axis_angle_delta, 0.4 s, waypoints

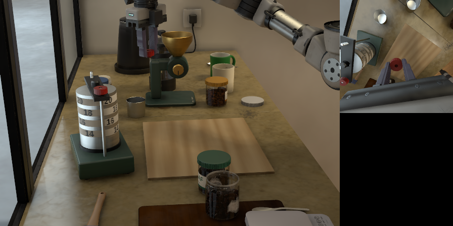R 755 -77 271, -2 0 -100, -60 -80 1, 31. Base. Camera 593 1332 620, 7 -93 -35, -100 -7 -2

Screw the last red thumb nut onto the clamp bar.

position: 8.5 4.7 2.6; rotation: -0.01 -0.02 1.00 24.5; gripper: 0.0
base: 0.0 0.0 0.0
